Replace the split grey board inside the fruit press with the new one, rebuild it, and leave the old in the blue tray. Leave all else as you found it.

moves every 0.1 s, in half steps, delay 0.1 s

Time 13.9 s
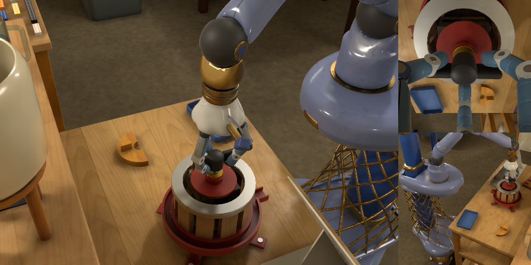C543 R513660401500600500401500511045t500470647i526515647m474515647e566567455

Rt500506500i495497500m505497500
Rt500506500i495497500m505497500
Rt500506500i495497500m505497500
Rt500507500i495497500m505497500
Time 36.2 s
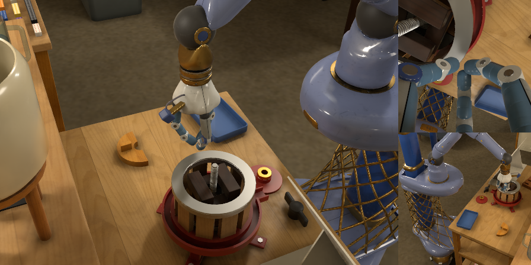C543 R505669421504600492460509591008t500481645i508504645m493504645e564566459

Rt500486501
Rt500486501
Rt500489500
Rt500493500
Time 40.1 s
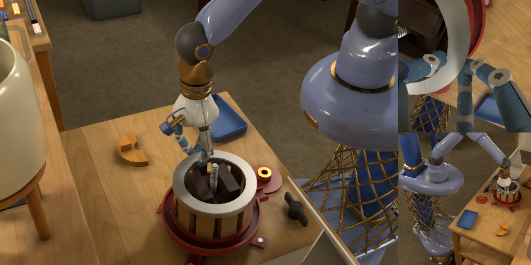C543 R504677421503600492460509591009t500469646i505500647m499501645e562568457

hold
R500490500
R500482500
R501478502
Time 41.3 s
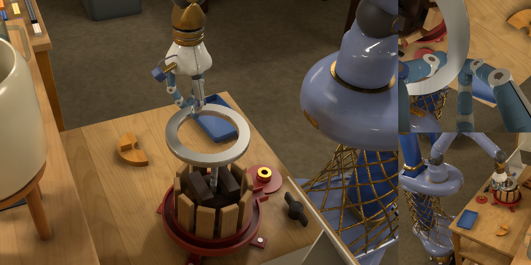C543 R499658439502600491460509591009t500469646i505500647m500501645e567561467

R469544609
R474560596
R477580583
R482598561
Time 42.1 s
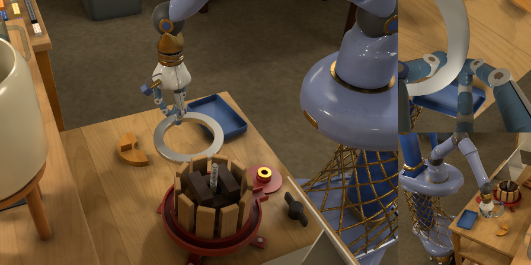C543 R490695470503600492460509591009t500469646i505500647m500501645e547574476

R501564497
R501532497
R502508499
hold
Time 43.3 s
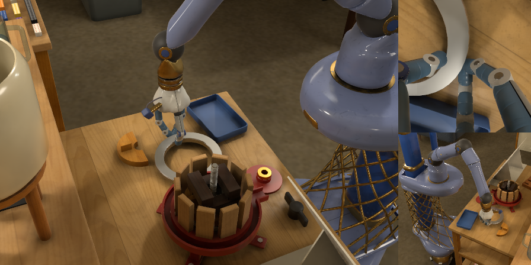C543 R489710469504599491460510591009t500469646i505500647m500501645e539585476

R500510500
R500510500
R500498500
hold
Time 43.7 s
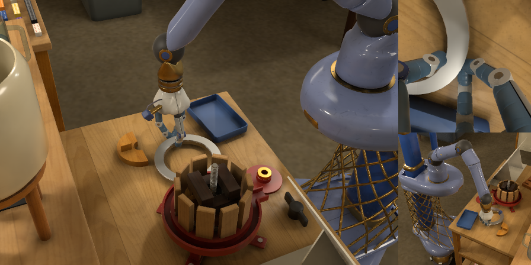C543 R490711470504599491460510591009t500469646i505500647m500501645e538586477

hold
hold
hold
hold
R499500498502500499500t500502498i484494488m511493490
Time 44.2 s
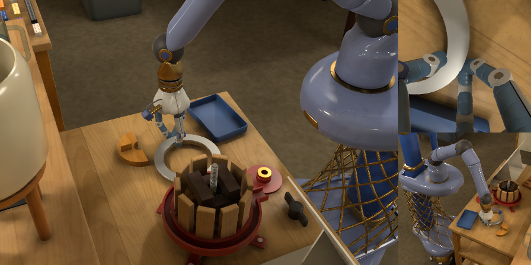C543 R489711470504599491460510591009t500469646i505500647m500501645e538586477

Rt500482500i506506501m493503501
Rt500482500
Rt500481499i505507500m493505500
R501500502t500498500i505507500m492505501
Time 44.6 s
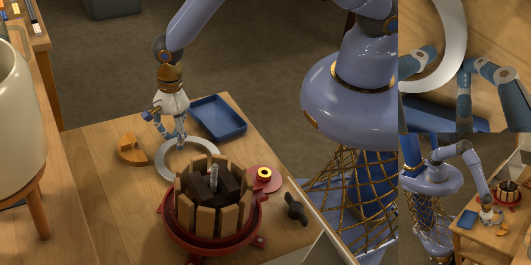C543 R489711469504600491460510591026t500453646i509503647m494503646e538586476

Rt500507500i505507499m492505501
Rt500510501i506505500
Ri508504500
Ri503500500
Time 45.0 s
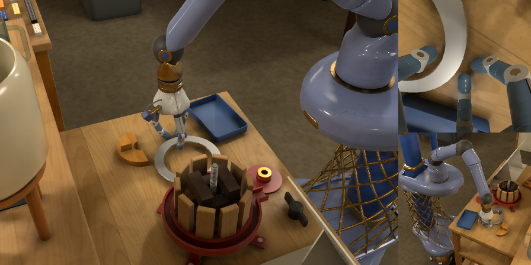C543 R489711469504600491460510591035t500457646i514510646m486508646e538586476

Ri502498501
Ri499496501
Ri498496501
R502496499t500509500i510506500m486508500
R502474499t500508500i517511499
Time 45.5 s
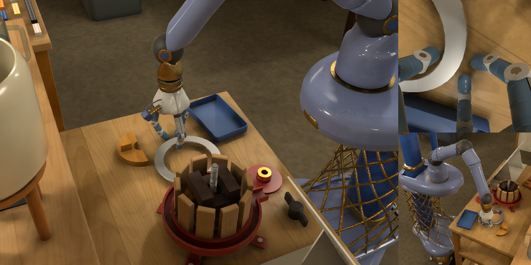C543 R489711469504600491460510591035t500458647i516508647m485508646e538586476

R501446497i514510499m488507500
R503416488500496500500i506505500
R511400471499490498500i501501500
R523412441502470499500
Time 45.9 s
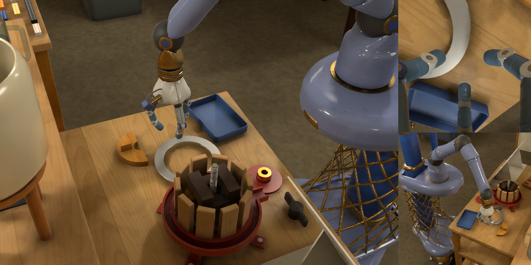C543 R490699468504600491459510591051t500466647i530517646m472516647e544579475

R533428414504448500500
R540436400504434500500
R540440400503426501500
R541440402503422503500
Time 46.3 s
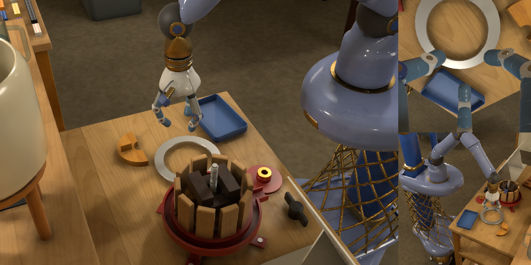C543 R497682451505600495430507571052t500466647i530517646m471517647e555569469

R541440402503422503500
R540440400501422502500
R540440400499422503500
R541440402500424504500
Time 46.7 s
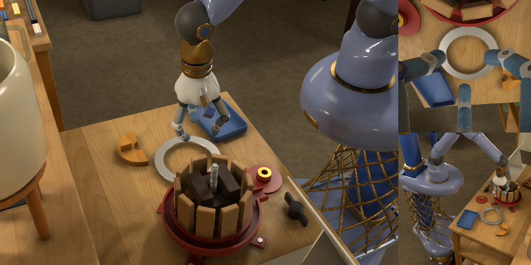C543 R506669430504600500402504518052t500466647i530517646m471517647e564564465

R541446402499428503500
R538478410498446501500
R534512421498468501500
R519536451498484501500
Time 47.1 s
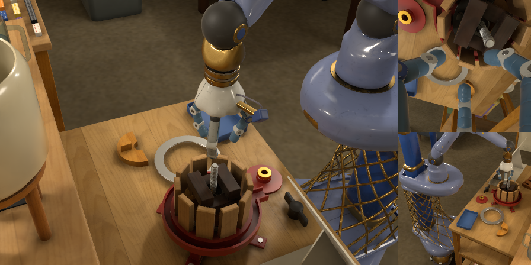C543 R515659409501600501406501466052t500466647i530517646m471517647e568563460

R508548483
R500532500
R501512502500502500500
R501500502
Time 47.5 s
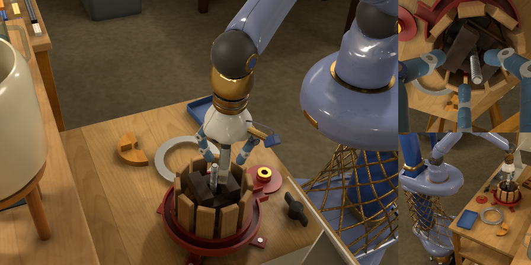C543 R518667402501600501409501460052t500466647i530517646m471517647e566566455

hold
hold
hold
R499514503
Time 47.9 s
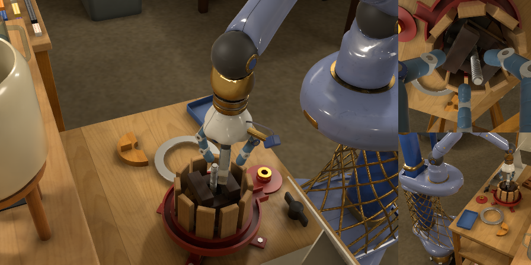C543 R518667402500600501408501460052t500466647i530517646m471517647e566566455

R500530504498500501500
R499540503
R501542502
R500534500
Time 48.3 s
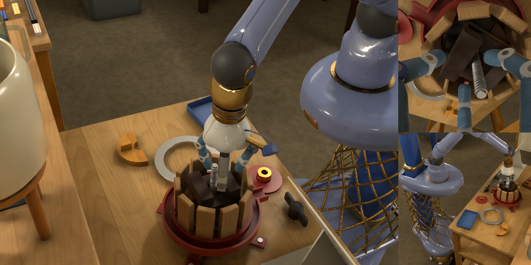C543 R518674403500600500408500460052t500466647i530517646m471517647e565568454

R500520500
R501510502
hold
R500500500
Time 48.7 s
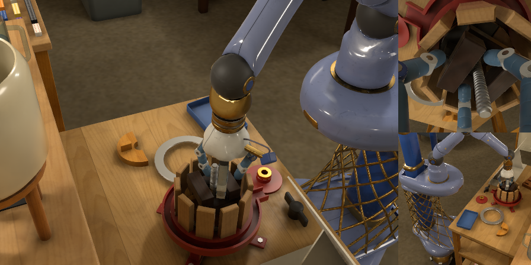C543 R518678403500600500408500460052t500466647i530517646m471517647e563570453

hold
Rt500507500i494497501m506497501
Ri495497501
Rt500506500i494497501m506497500
Ri494496499m506497499
Ri495497499
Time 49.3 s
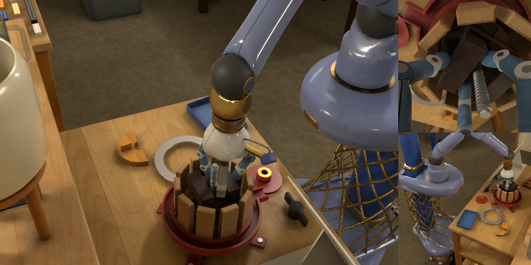C543 R518678403500600500408500460040t500473647i525515647m476514647e563570453

hold
Rt500502499i495496499m504496499
Ri494495499m504495499
Rt500503499i494495499m504495499
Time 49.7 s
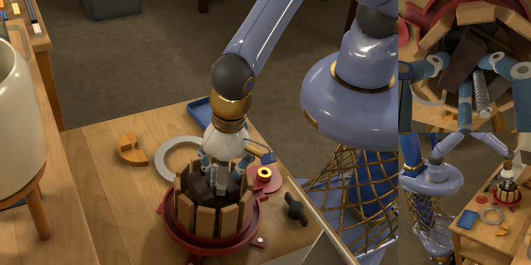C543 R518678403500600500408500460035t500473647i521513647m480513647e563570453

Rt500505499i496496499m502495499
Rt500506498i499497499m500496499
Rt500508498i503498499m499497499
hold
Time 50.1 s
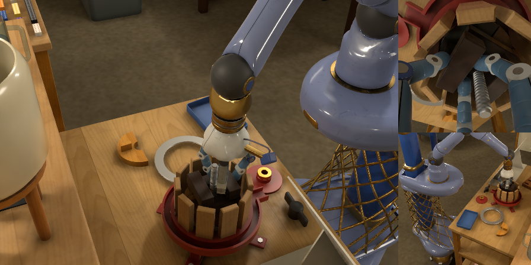C543 R518678403500600500408500460030t500472647i517510646m482510646e563570453

R500496500
R500482500
R500464500
R500434500
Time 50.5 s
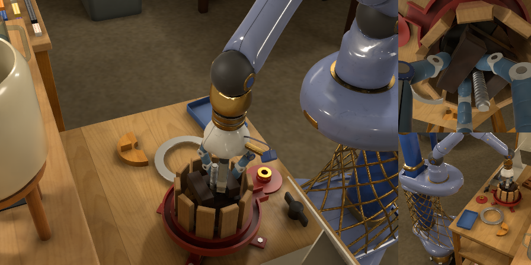C543 R518676403500600500408500460031t500473647i519511646m481511646e564569453

R498408501
R492394506500498500500
R476400511502494499500
R446450527502474499500
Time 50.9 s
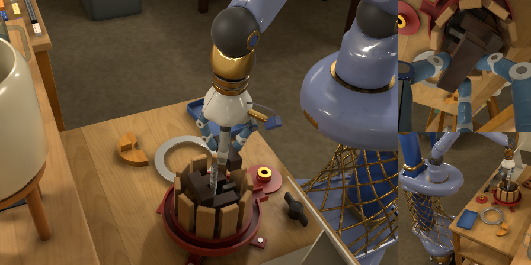C543 R517655404499600499409499459031t500473647i519511646m481511646e569563458

R415504541502452499500
R401536548501434497500
R401548548500422500500
R407552547498420501500
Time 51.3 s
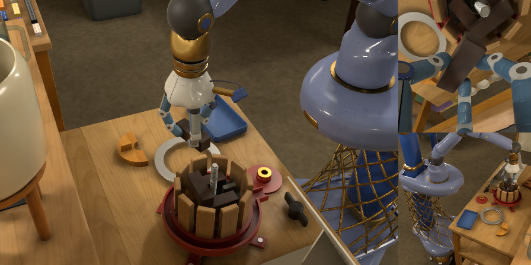C543 R498656412501600500433501426031t500473647i519511646m481511646e560568461

R409554546500418500500
R412564543501418502500
R419576539499418503500
R432588534499420503500
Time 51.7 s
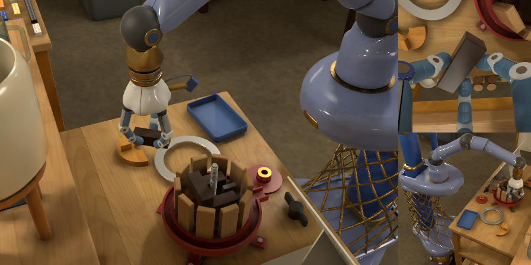C543 R478669422501600500489500401031t500473647i519511646m481511646e544582465

R445598528499426503500
R462606518501446502500
R478606510501468502500
R489588505499484503500
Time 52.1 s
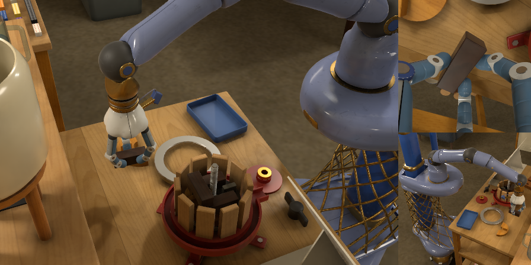C543 R468691427501600500536500407031t500473647i519511646m481511646e533600468

R496562502
R500532500
hold
hold
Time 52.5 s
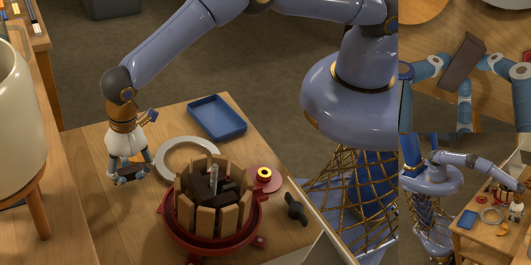C543 R466703428500600500540500408031t500473647i519511646m481511646e530608467

hold
R500514500
R500528500
R500530500
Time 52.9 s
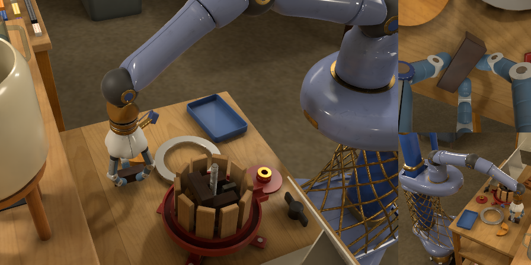C543 R466705428500600500540500408031t500473647i519511646m481511646e530609467

R502522499
R502510499
R500504500
hold
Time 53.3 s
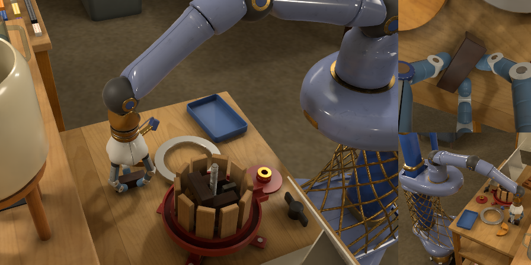C543 R467709427500600500540500408031t500473647i519511646m481511646e530612466

hold
Rt500500499i501500501m499500501
Rt500500499i501500500m499500500
R500498500t500499500
Ri501500499m499500499
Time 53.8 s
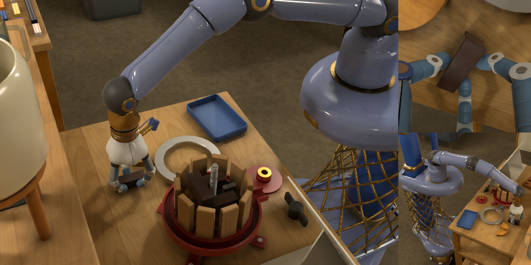C543 R467709428500600500540500408033t500472647i519512646m481512647e529612466

Rt500499500i502501500m498501500
Rt500498500i503501500m497501500
Rt500495500i506503500m493504500
Rt500495500i507504500m492504500
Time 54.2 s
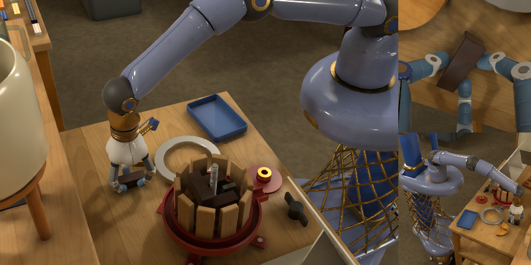C543 R466709428500600500540500408035t500471647i520513646m480512646e529612466

Rt500497500i506503501
R500496500
R500476500
R502450499t500501500
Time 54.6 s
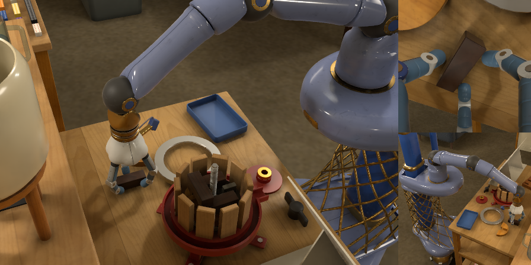C543 R466708427500600500540500408050t500466647i528516647m472516646e530612466

R507420497500496500500
R516400491500486500500
R535400475502460499500e525434511
R554412460502434499500
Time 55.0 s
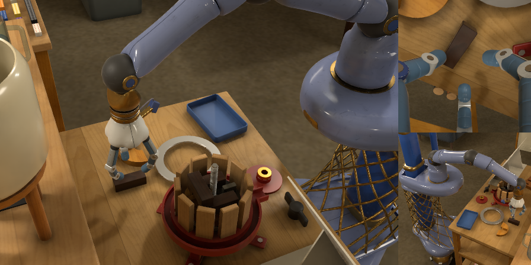C543 R468695427499600499543500410050t500467647i528516647m471516646e533600468

R568420451501416497500
R575430448501408497500
R578432444501404497500
R577432443501404497500
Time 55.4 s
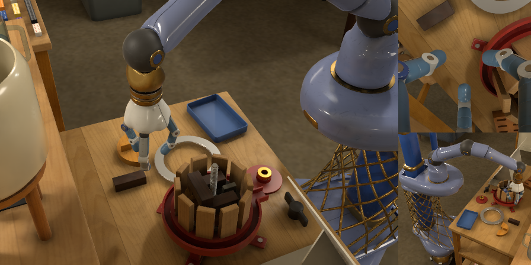C543 R482675417499600500587501451050t500467647i528516647m471516646e539587469

R578432444501406497500
R576440445499412498500
R573472449499432498500
R563506456500454500500
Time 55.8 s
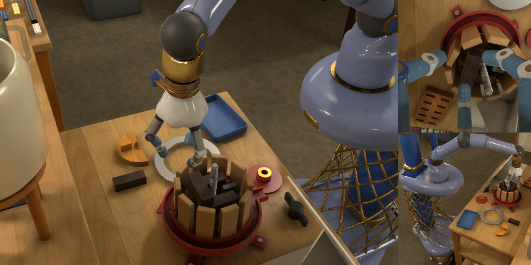C543 R499660405499600500598501520050t500467647i528516647m471516646e546578469

R538532472500478500500
R514542491499494498500
R502530499
hold
